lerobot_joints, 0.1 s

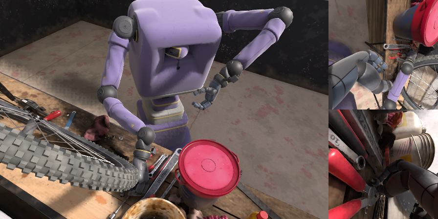R joints 49 28 -42 74 -12 -62 22, 686 -362 18, 24 -65 -72, 97 13 21, 8, tips 17 29 106, 26 53 107, 7 53 107. L joints 126 24 -131 114 -15 2 -80, 477 -42 212, 0 -100 -1, -27 -1 96, 34, tips 17 -15 105, 26 -65 106, 7 -65 106. Torso joints 292. Camera 1004 -402 757, -65 27 -71, 32 94 7
{"right_j1.pos": 49.0, "right_j2.pos": 28.0, "right_j3.pos": -41.9, "right_j4.pos": 74.4, "right_j5.pos": -12.1, "right_j6.pos": -61.5, "right_j7.pos": 21.8, "right_grip.pos": 10, "right_thumb_x.pos": 16.8, "right_thumb_y.pos": 28.6, "right_thumb_z.pos": 106.1, "right_index_x.pos": 26.3, "right_index_y.pos": 52.7, "right_index_z.pos": 106.9, "right_middle_x.pos": 7.2, "right_middle_y.pos": 52.7, "right_middle_z.pos": 106.9, "left_j1.pos": 126.0, "left_j2.pos": 23.6, "left_j3.pos": -130.8, "left_j4.pos": 113.6, "left_j5.pos": -15.4, "left_j6.pos": 2.3, "left_j7.pos": -80.0, "left_grip.pos": 41, "left_thumb_x.pos": 16.9, "left_thumb_y.pos": -15.3, "left_thumb_z.pos": 105.2, "left_index_x.pos": 26.3, "left_index_y.pos": -65.2, "left_index_z.pos": 106.3, "left_middle_x.pos": 7.2, "left_middle_y.pos": -65.2, "left_middle_z.pos": 106.3, "t1.pos": 291.9}

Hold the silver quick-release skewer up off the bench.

{"right_j1.pos": 48.1, "right_j2.pos": 29.5, "right_j3.pos": -42.3, "right_j4.pos": 76.5, "right_j5.pos": -10.0, "right_j6.pos": -60.0, "right_j7.pos": 19.8, "right_grip.pos": 31, "right_thumb_x.pos": 17.8, "right_thumb_y.pos": 16.8, "right_thumb_z.pos": 105.6, "right_index_x.pos": 26.3, "right_index_y.pos": 59.5, "right_index_z.pos": 106.4, "right_middle_x.pos": 7.2, "right_middle_y.pos": 58.1, "right_middle_z.pos": 106.9, "left_j1.pos": 126.0, "left_j2.pos": 23.6, "left_j3.pos": -130.8, "left_j4.pos": 113.6, "left_j5.pos": -15.4, "left_j6.pos": 2.3, "left_j7.pos": -80.0, "left_grip.pos": 42, "left_thumb_x.pos": 17.0, "left_thumb_y.pos": -15.3, "left_thumb_z.pos": 105.1, "left_index_x.pos": 26.3, "left_index_y.pos": -65.6, "left_index_z.pos": 106.3, "left_middle_x.pos": 7.2, "left_middle_y.pos": -65.6, "left_middle_z.pos": 106.3, "t1.pos": 291.8}
